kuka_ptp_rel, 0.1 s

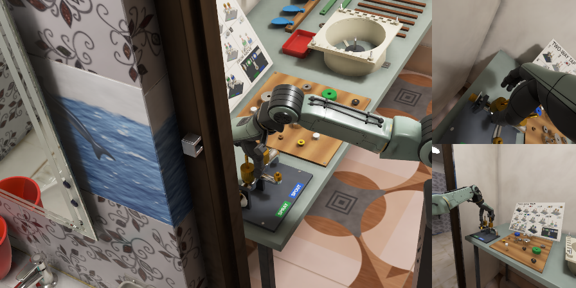R joints -88 6 105 -14 -77 22, 126 533 104, 0 0 -100, 41 91 0, 70, tips 20 11 148, 31 101 150, 8 100 150, -13 48 79. Torso joints 789. Camera -1084 283 1347, 71 18 -68, 15 -98 -10

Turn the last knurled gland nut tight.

GRIP(70.6)
